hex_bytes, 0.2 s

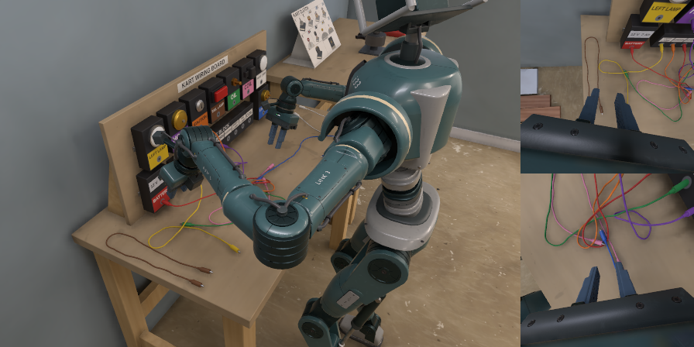R 47 754 1212, -27 94 -23, -68 -1 73, 28. L -206 608 765, -36 87 34, 69 0 73, 28. Base. Camera 882, 0 59 81, 100 1 0

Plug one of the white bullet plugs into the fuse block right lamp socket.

800800800800800800BF8800800800800800800BF780068C800
